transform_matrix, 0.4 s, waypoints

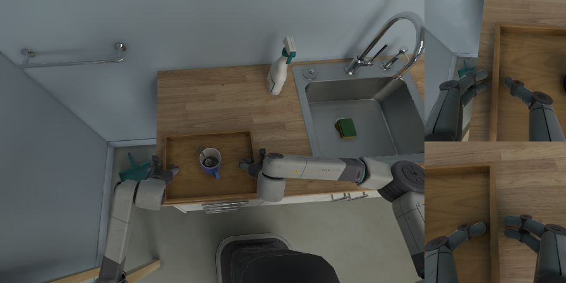R 524 56 932, 60 0 -80, 1 -100 0, 28, tips 0 -24 129, 12 22 130, -12 21 130. L 517 406 946, 58 1 -81, 0 -100 -1, 28, tips 0 23 145, 12 -21 146, -12 -22 147. Camera 269 229 1816, 36 -1 -93, -7 -100 -1
right matrix: 0.799 0.005 0.601 0.524 0.005 -1.000 0.002 0.056 0.601 0.002 -0.799 0.932; gripper: 0.028; thumb: 0.000 -0.024 0.129; index: 0.012 0.022 0.130; middle: -0.012 0.021 0.130
left matrix: 0.815 0.002 0.580 0.517 -0.001 -1.000 0.005 0.406 0.580 -0.005 -0.815 0.946; gripper: 0.028; thumb: 0.000 0.023 0.145; index: 0.012 -0.021 0.146; middle: -0.012 -0.022 0.147

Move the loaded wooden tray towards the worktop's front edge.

right matrix: 0.799 0.006 0.601 0.524 0.006 -1.000 0.002 0.056 0.601 0.002 -0.799 0.956; gripper: 0.050; thumb: 0.000 -0.034 0.131; index: 0.012 0.033 0.132; middle: -0.012 0.033 0.132
left matrix: 0.809 0.002 0.588 0.517 0.003 -1.000 0.000 0.407 0.588 0.002 -0.809 0.968; gripper: 0.050; thumb: 0.000 0.034 0.145; index: 0.012 -0.033 0.146; middle: -0.012 -0.033 0.147
